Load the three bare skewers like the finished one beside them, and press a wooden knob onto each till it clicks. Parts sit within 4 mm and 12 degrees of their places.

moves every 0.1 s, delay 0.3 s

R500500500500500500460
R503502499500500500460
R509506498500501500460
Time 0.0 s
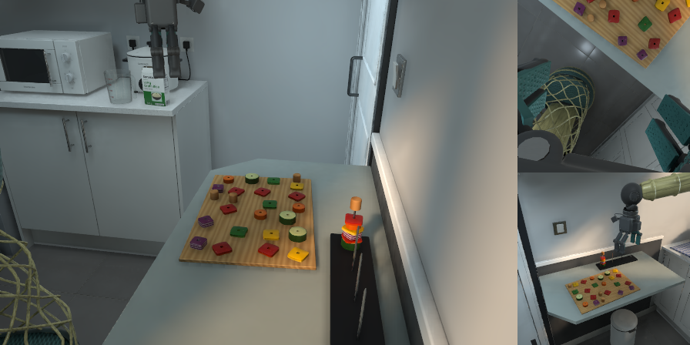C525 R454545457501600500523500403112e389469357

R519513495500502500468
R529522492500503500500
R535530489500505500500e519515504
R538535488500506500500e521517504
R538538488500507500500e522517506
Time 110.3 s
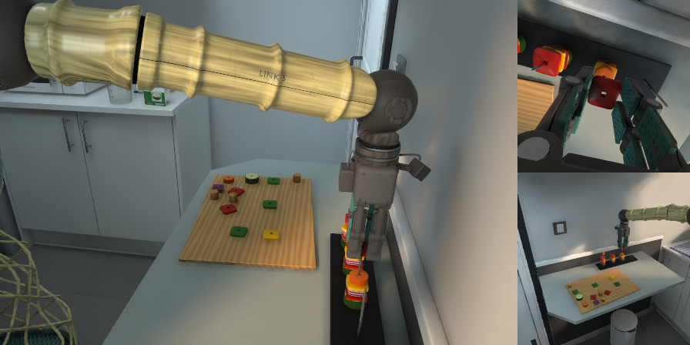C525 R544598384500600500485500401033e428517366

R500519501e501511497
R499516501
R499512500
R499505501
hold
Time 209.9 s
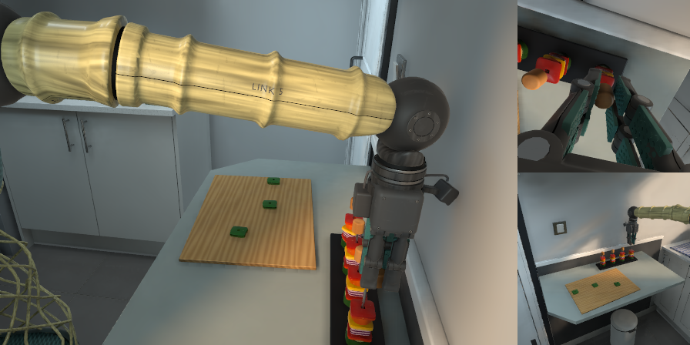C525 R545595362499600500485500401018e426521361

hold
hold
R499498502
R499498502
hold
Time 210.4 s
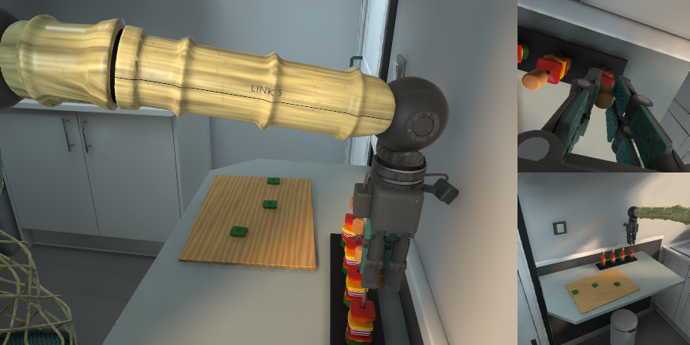C525 R545595363500600500486500401018e426522360

hold
R496499501
R493500501
R492500502
R491500502
R493502502
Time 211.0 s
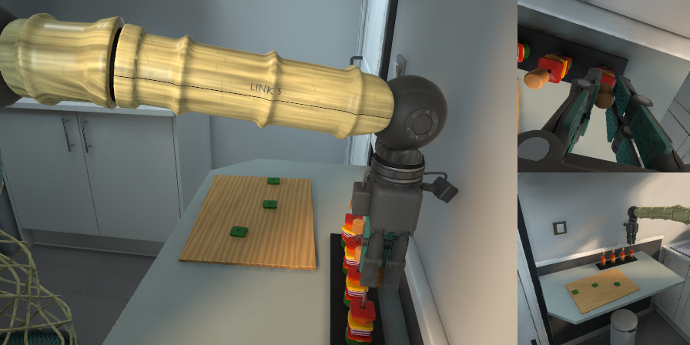C525 R544595363500600500486500401018e425521360

R496504501
R499506500
R500506501
R500505501
R499504501
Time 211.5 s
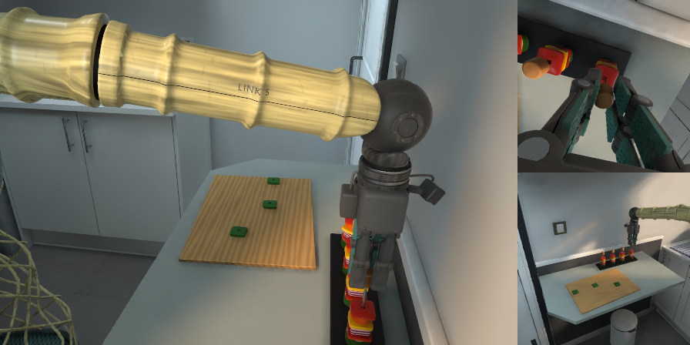C525 R541596363500600500486500401018e422519356

hold
hold
hold
R499504501
R499508501
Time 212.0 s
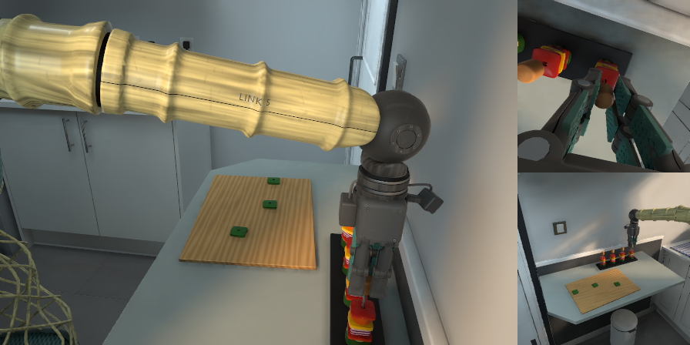C525 R541599363500600500486500401018e423520356

R499509501
R499508501
R498507501
hold
hold
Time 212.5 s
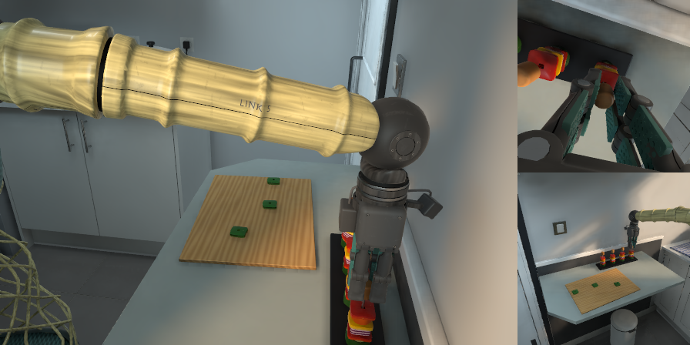C525 R541601363500600500486500401018e423521356

R499504501
R499501501
R499498501
R499497501
R499496501
hold
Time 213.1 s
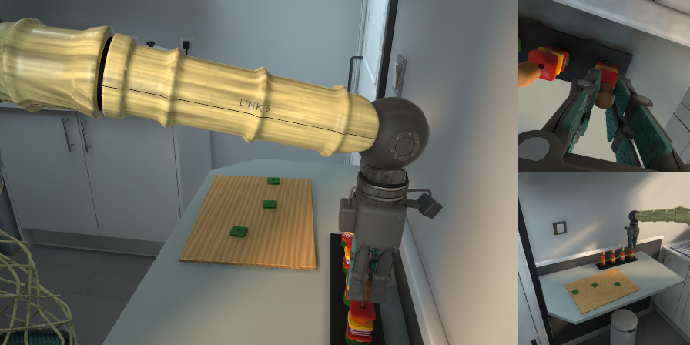C525 R541601363500600500486500401018e423521356

hold
R499497501
R499498501500500500517
R499499501
hold
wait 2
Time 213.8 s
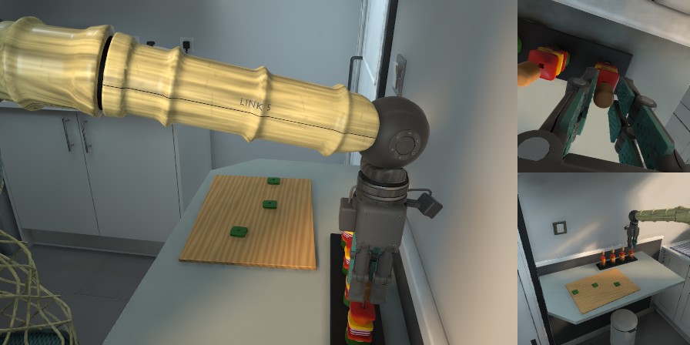C525 R541601363500600500486500401033e423521356

R499499501
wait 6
R499500500
hold
hold
hold
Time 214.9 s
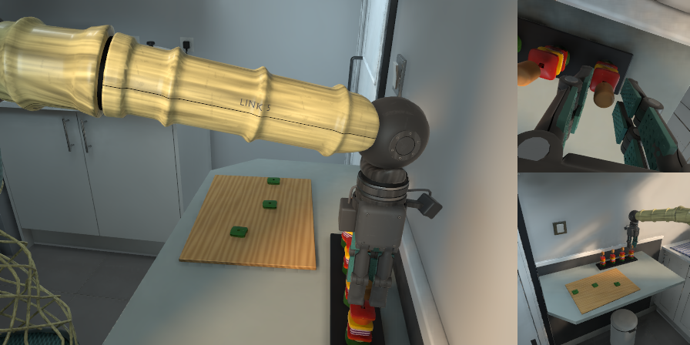C525 R541601363500600500486500401035e423521356

R500493501
R499484501500500500540
R498472502500500500540e496491498
R496461502500500500540e493487497
R487456504500500500531
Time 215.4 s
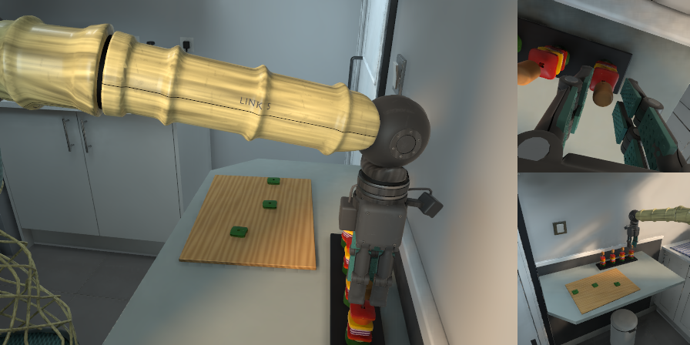C525 R541600363500600500486500401035e423521356

R478457507
R469465509
R466475509
R474486507e479489481
R484493505e487496488
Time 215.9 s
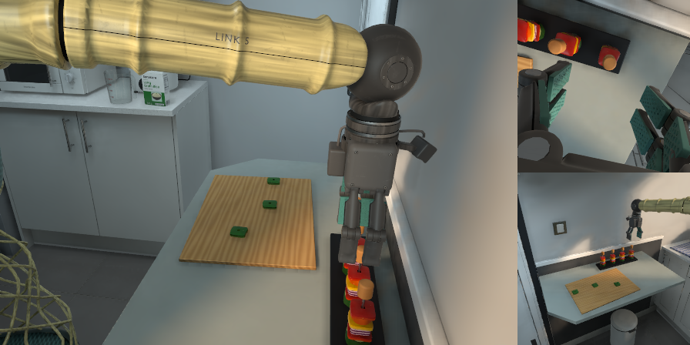C525 R534579365500600500486500401080e417511352

R493498503e495499495
hold
R499499501
hold
hold
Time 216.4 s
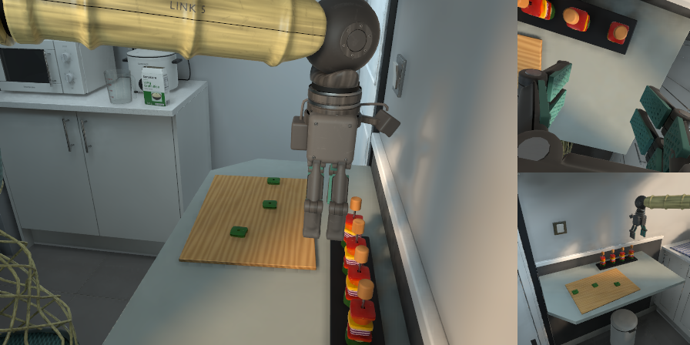C525 R524574368500600500486500401080e407504343

hold
hold
hold
hold
hold
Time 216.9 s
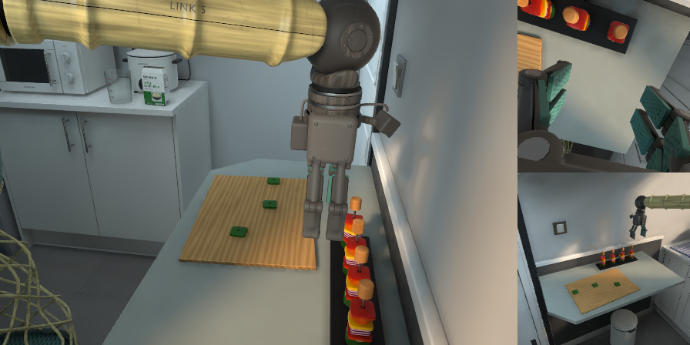C525 R524574367500600500486500401080e407504343

hold
hold
hold
hold
hold
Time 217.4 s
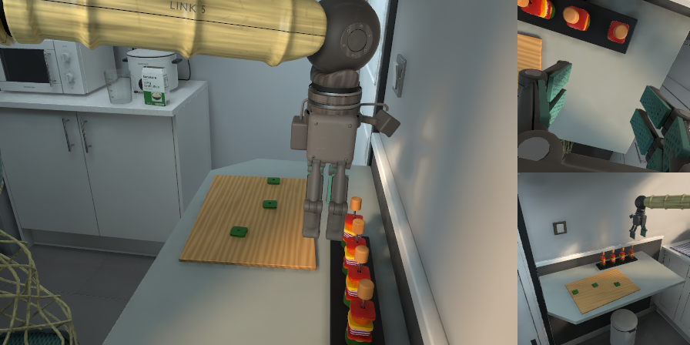C525 R524574367500600500486500401080e407504344

done
